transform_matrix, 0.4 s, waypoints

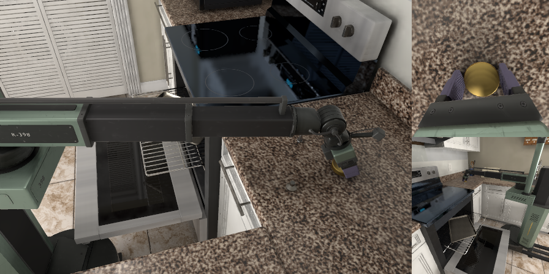R 1014 3 350, 50 0 -87, 0 -100 0, 68. Base. Camera 597 -641 1054, 0 73 -68, 100 0 0
matrix: 0.865 0.004 0.502 1.014 0.006 -1.000 -0.001 0.003 0.502 0.004 -0.865 0.350; gripper: 0.068
base: 0.000 0.000 0.000

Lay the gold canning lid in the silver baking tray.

matrix: 0.865 0.004 0.501 1.014 0.006 -1.000 -0.001 0.003 0.501 0.004 -0.865 0.372; gripper: 0.058
